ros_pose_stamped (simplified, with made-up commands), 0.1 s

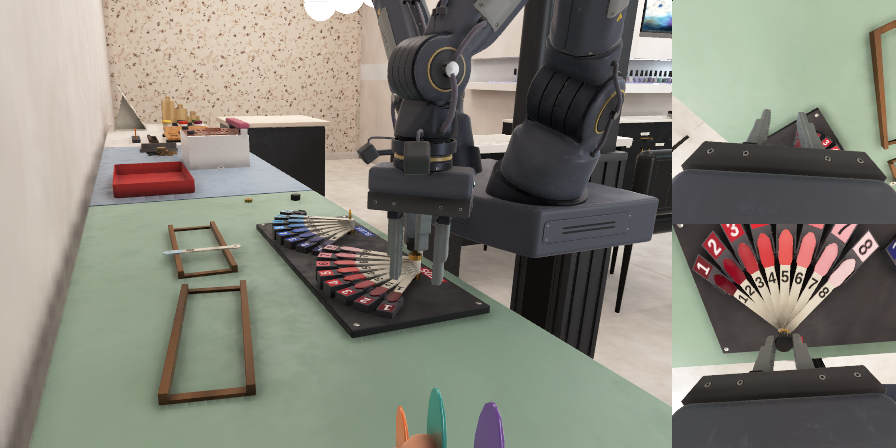R 288 136 77, -1 0 -100, 1 -100 0, 24. L 407 342 115, 0 0 -100, 77 -64 0, 38. Base. Camera 701 832 330, -35 -90 -27, -93 36 1
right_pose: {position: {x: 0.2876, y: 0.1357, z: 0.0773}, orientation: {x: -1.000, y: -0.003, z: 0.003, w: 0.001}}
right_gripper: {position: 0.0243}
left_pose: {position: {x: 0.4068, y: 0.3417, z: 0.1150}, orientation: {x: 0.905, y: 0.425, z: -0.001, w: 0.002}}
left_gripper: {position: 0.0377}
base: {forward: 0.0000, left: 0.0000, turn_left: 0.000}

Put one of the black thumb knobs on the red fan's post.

right_pose: {position: {x: 0.2872, y: 0.1360, z: 0.0736}, orientation: {x: -1.000, y: -0.003, z: 0.002, w: 0.001}}
right_gripper: {position: 0.0000}
base: {forward: 0.0000, left: -0.0001, turn_left: 0.000}
